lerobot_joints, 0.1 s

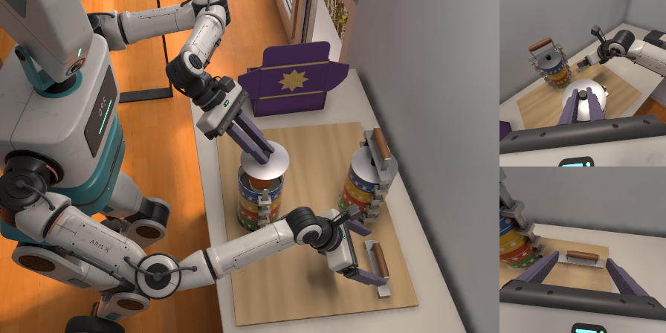R joints 73 21 -62 55 -129 54 19, 786 -174 93, 69 15 -71, 22 -98 0, 118. L joints 98 18 -75 111 -122 90 71, 514 -36 268, 69 -25 -68, -34 -94 -1, 20. Torso joints 278. Base. Camera 529 -725 1176, -4 58 -81, 99 10 2
{"right_j1.pos": 72.8, "right_j2.pos": 21.3, "right_j3.pos": -61.7, "right_j4.pos": 54.8, "right_j5.pos": -128.9, "right_j6.pos": 54.3, "right_j7.pos": 18.6, "right_grip.pos": 92, "left_j1.pos": 97.9, "left_j2.pos": 18.0, "left_j3.pos": -74.8, "left_j4.pos": 111.3, "left_j5.pos": -121.7, "left_j6.pos": 89.5, "left_j7.pos": 70.6, "left_grip.pos": 16, "t1.pos": 278.2, "forward.pos": 0.0, "left.pos": 0.0, "turn_left.pos": 0.0}

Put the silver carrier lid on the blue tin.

{"right_j1.pos": 72.8, "right_j2.pos": 21.3, "right_j3.pos": -61.7, "right_j4.pos": 54.8, "right_j5.pos": -129.0, "right_j6.pos": 54.4, "right_j7.pos": 18.6, "right_grip.pos": 92, "left_j1.pos": 95.0, "left_j2.pos": 18.0, "left_j3.pos": -77.0, "left_j4.pos": 113.5, "left_j5.pos": -125.1, "left_j6.pos": 88.4, "left_j7.pos": 73.1, "left_grip.pos": 0, "t1.pos": 278.3, "forward.pos": -0.1, "left.pos": -0.1, "turn_left.pos": 0.0}
